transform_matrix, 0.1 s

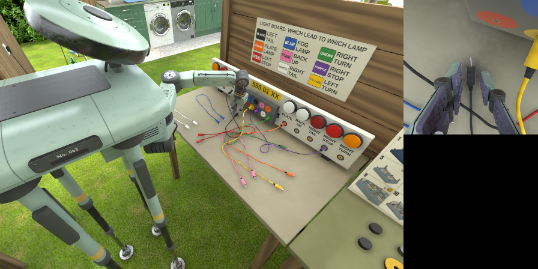R 783 116 854, 15 14 -98, 31 -95 -9, 24. Base. Camera 44 -544 1559, 43 60 -68, 81 -59 -1
matrix: 0.939 0.309 0.152 0.783 0.289 -0.947 0.144 0.116 0.188 -0.091 -0.978 0.854; gripper: 0.024
base: 0.000 0.000 0.000

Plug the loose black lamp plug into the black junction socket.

matrix: 0.938 0.310 0.154 0.780 0.289 -0.947 0.143 0.116 0.190 -0.090 -0.978 0.842
